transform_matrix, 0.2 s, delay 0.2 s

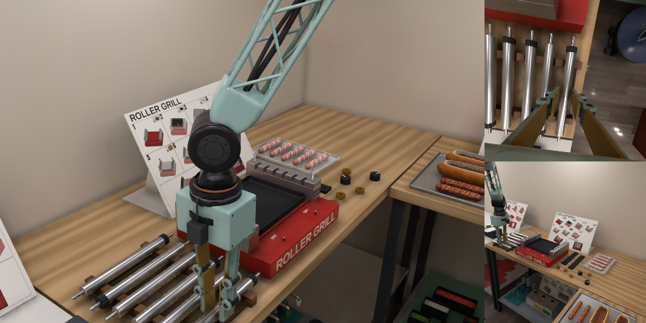R 665 478 48, 0 0 -100, -100 -2 0, 32. Base. Camera 195 1043 688, 54 -73 -42, -80 -60 1
matrix: 0.018 -1.000 -0.001 0.665 -1.000 -0.018 -0.001 0.478 0.001 0.001 -1.000 0.048; gripper: 0.032
base: 0.000 0.000 0.000

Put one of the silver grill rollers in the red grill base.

matrix: 0.018 -1.000 0.002 0.665 -1.000 -0.018 0.001 0.478 -0.001 -0.002 -1.000 0.046; gripper: 0.000
